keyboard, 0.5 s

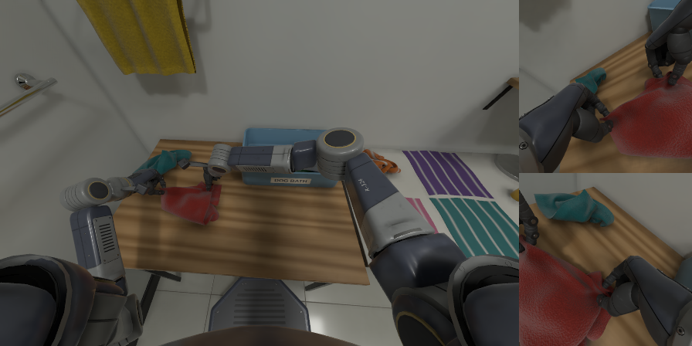R -204 574 380, -24 93 -27, -32 18 93, 2, tips 15 35 124, 16 59 125, 7 44 67, -10 41 61, -21 39 55. L -354 537 340, 14 98 11, -1 11 -99, 0, tips 14 -38 123, 16 -55 124, 6 -45 62, -10 -43 56, -22 -42 51. Base. Head 0 52. Camera 615, 0 79 61, 100 0 0

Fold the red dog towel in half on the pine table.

R> d8 r21 s4 i5 e2 j1 z18 thumb 0 -9 0 index 0 10 0 middle 0 0 3 ring 0 0 2 little 0 -1 2 L> a8 r4 s1 i1
